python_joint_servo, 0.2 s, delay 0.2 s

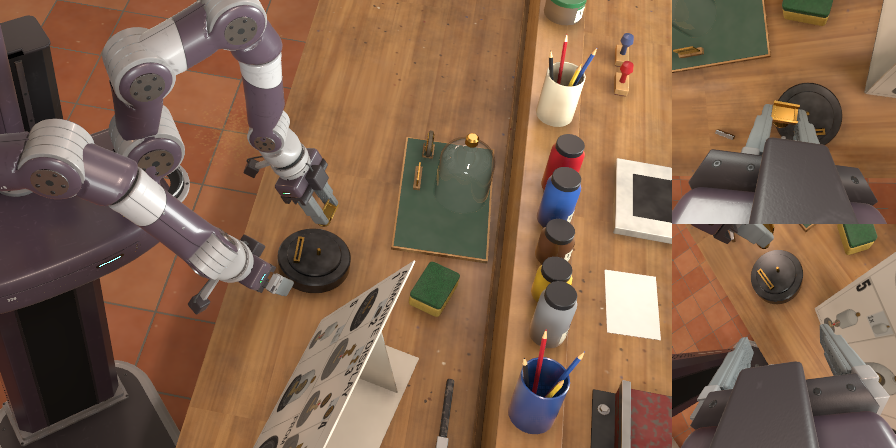R joints -55 30 36 72 56 37 -104, 260 295 173, -24 52 -82, 91 42 0, 94. L joints 81 0 53 121 -31 -23 -17, 155 487 125, 27 39 -88, 56 -81 -19, 32. Torso joints 799. Base. Camera 1219 -241 1604, -53 38 -76, 52 85 6
right.servo_j([-0.965, 0.521, 0.623, 1.264, 0.976, 0.639, -1.820])
right.gripper.move(0.094)
left.servo_j([1.406, 0.001, 0.929, 2.106, -0.536, -0.402, -0.300])
left.gripper.move(0.032)
torso.move(0.799)
base.move(0.000, 0.000, 0.000)

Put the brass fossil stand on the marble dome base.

right.servo_j([-0.965, 0.521, 0.622, 1.263, 0.976, 0.638, -1.819])
left.servo_j([1.440, -0.010, 1.058, 2.178, -0.496, -0.756, -0.171])
left.gripper.move(0.000)
